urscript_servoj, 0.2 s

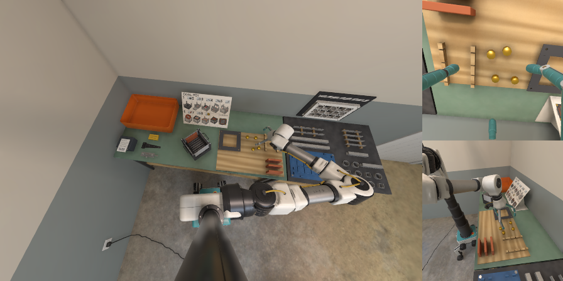R joints 69 93 -91 131 64 -62 -11, 433 -450 976, 26 -1 -96, 54 83 14, 137, tips 0 -75 199, 65 38 200, -64 37 200. Torso joints 474. Base. Camera 33 -16 1974, 39 -2 -92, -7 -100 -1
servoj([1.2127, 1.6221, -1.5941, 2.2893, 1.1156, -1.0856, -0.1977])
rq_move(55)
set_thumb([0.000, -0.075, 0.199])
set_index([0.065, 0.038, 0.200])
set_middle([-0.064, 0.037, 0.200])
set_torso([0.474])
set_base([0.000, 0.000, 0.0000])

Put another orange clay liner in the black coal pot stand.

servoj([1.1851, 1.7849, -1.6620, 2.3065, 1.0892, -0.9773, -0.2473])
set_middle([-0.065, 0.037, 0.200])
set_base([0.000, 0.000, 0.0002])
